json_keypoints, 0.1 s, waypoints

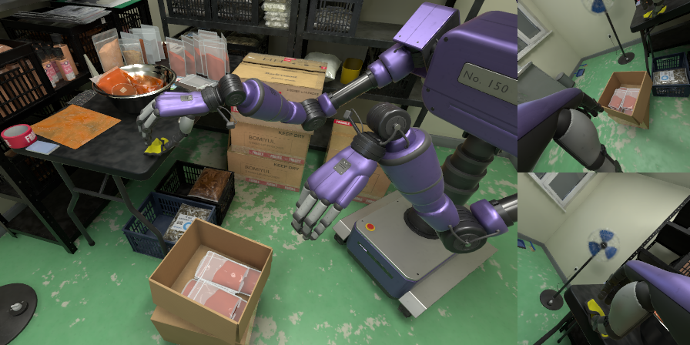R 1113 -595 789, 48 -23 -85, 83 -19 52, 47, tips 26 45 218, 37 117 219, 7 118 219, -22 118 213, -48 122 191. L 737 -79 726, -12 0 -99, -99 0 12, 168, tips 26 19 216, 37 -182 218, 7 -183 219, -22 -184 213, -49 -181 180. Camera 1219 294 1402, -39 -63 -68, -86 50 3
{"right": {"points": [1055.5, -567.0, 891.0, 1085.1, -588.7, 772.0, 1140.7, -601.2, 806.8], "thumb": [26.1, 44.5, 217.5], "index": [36.7, 117.4, 219.4], "middle": [7.0, 117.8, 219.4], "ring": [-22.0, 118.4, 212.6], "little": [-48.4, 121.6, 191.4]}, "left": {"points": [751.3, -79.3, 844.9, 643.9, -79.4, 736.8, 830.6, -79.3, 714.7], "thumb": [26.3, 18.5, 216.2], "index": [36.8, -182.4, 218.3], "middle": [7.0, -183.0, 219.2], "ring": [-21.9, -184.0, 212.7], "little": [-49.1, -180.8, 180.0]}}

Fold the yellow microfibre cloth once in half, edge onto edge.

{"right": {"points": [1048.5, -561.9, 900.8, 1077.9, -582.9, 781.8, 1132.6, -594.6, 815.2], "thumb": [26.2, 45.6, 217.5], "index": [36.6, 116.7, 219.4], "middle": [7.0, 118.1, 219.5], "ring": [-22.0, 118.1, 212.7], "little": [-48.3, 121.8, 191.4]}, "left": {"points": [751.0, -78.7, 845.7, 644.0, -78.8, 737.1, 830.8, -78.8, 715.8]}}
